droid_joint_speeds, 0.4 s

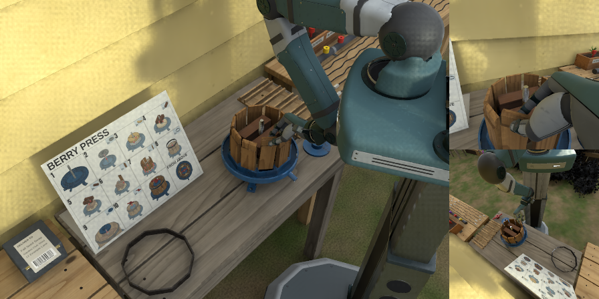R joints 29 95 134 -103 52, 323 -107 189, 62 20 -76, 36 -93 5, 0, tips 15 36 125, 16 55 126, 6 45 63. Torso joints 986. Base. Camera 154 830 1153, 22 -65 -73, -95 -31 -1

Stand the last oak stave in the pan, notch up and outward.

[-0.03, -0.12, 0.05, 0.17, -0.13, 1.00, 0.000, 0.000, 0.000, 0.000, 0.000, 0.000, 0.000, 0.000, 0.000, 0.000, 0.000, 0.000, 0.000]
